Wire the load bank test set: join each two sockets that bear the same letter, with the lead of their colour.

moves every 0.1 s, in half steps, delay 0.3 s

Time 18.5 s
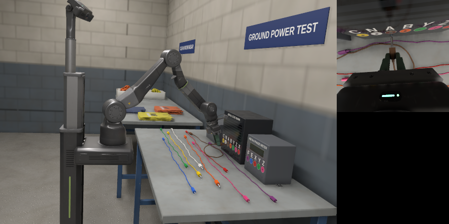C510 R582615664533594506518500402017e501490656

hold
R499498498
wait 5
R507498502500498500500
R518498503
R525498505
R525498507500498500500
R529498505
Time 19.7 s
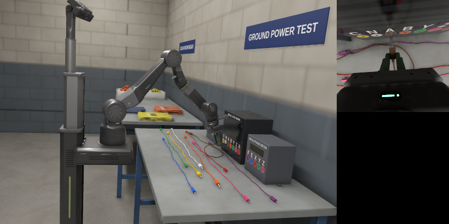C510 R585614665533594506519500402017e502491656

R532498507
R534498508
R536500507
R527500506
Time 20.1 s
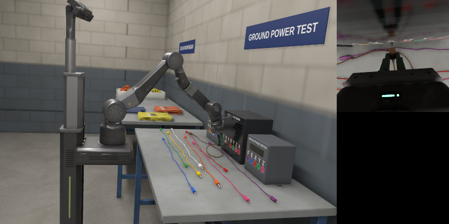C510 R591614666532595506520500402017e505495657

hold
hold
R509498501
R500498500
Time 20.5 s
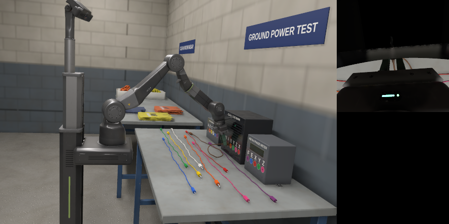C510 R592614666531595506520500402017e506497657

R497498499
R497498499501500496510
R497498499501500496509
hold
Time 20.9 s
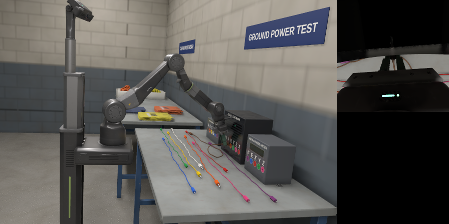C510 R592614666532595506520500402017e506496657

hold
hold
R498498501500500500500
hold
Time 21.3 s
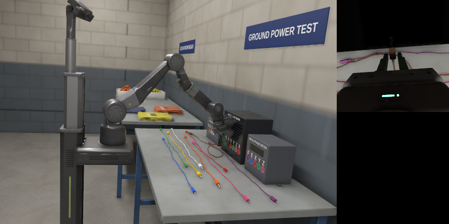C510 R592614666534594507520500402026e505495657

hold
R497498499
hold
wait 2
R489474497
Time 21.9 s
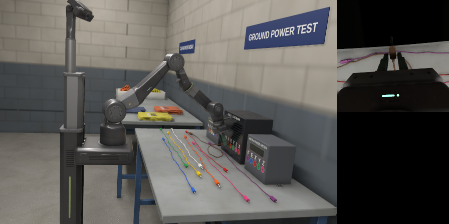C510 R592614666533594506520500402026e505495657

R474452491500502500500
R453446479500514500500
R443458468500528500500
R449476458500536500500
R458490455500538500500
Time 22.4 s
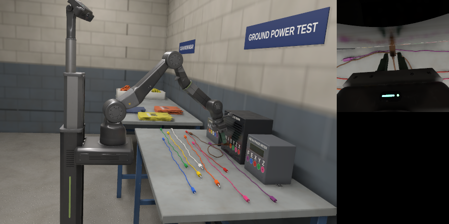C510 R588608665534594506518500402026e499489655

R463496451500538500500
R465496450500538500500
R467498450500540500500
R467500450500540500500
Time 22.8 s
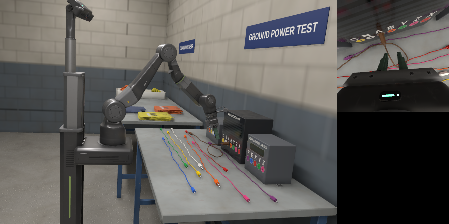C510 R578604656534594497492500400026e493482652

R467500450500538500500
R465500450500538500500
R467500450500538500500
R467502450500538500500
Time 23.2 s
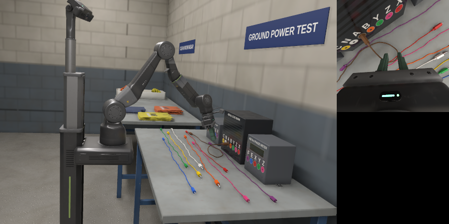C510 R570603644531594486460500408026e490480649

R466502448498538501500
R467504450498540501500
R468506452500540500500
R467508450500538500500
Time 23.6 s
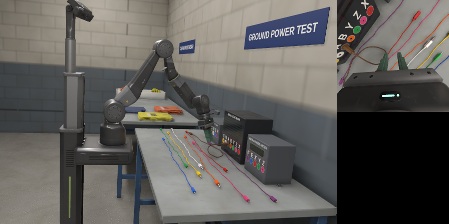C510 R564604635527594479438500421026e489478646

R467508450500538500500
R470512451500538500500
R470516453500538500500
R472522452500538500500
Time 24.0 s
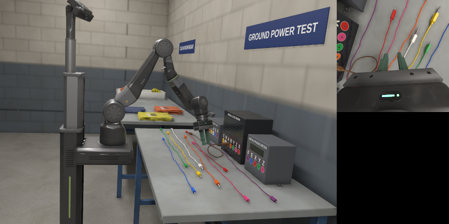C510 R556606623519594471416500446026e489478643

R476534451500538500500
R478546452500534500500
R487550464498522501500
R495544478499510498500
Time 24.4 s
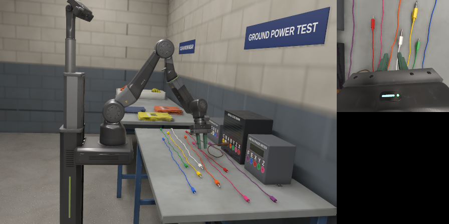C510 R551610614511594468405500469026e493481639

R499526490499504498500
hold
hold
hold
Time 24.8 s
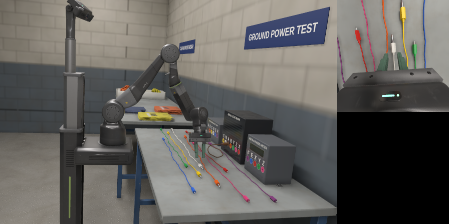C510 R549620607506594466402500483026e500486636

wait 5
R499514492500500500497
R499528484
R499534484
R498526488500498500500
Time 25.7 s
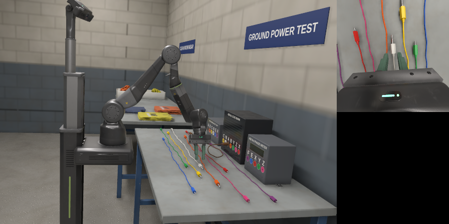C510 R549621607506594466402500483026e501487636

R498514494
R499504498500500500500
hold
R498498501500500500477
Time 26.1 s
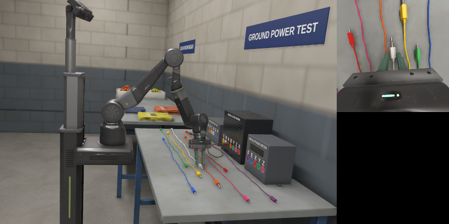C510 R549627603506594466402500482023e505491634

hold
hold
hold
hold
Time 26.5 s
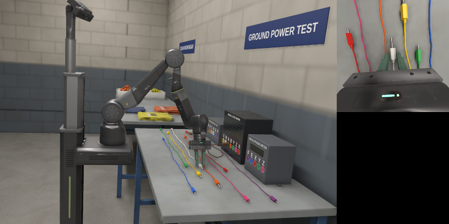C510 R549627603506594466402500482019e505491634

hold
R496476508
R497450516500498500500
R495426518500488500500
R498418520500478500500
R505432530500470500500
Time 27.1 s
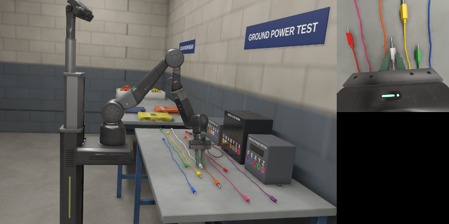C510 R549624604506594466402500482017e502487635

R512456543500466500500
R516472550500464500500
R517480553500464500500
R520486557500464500500
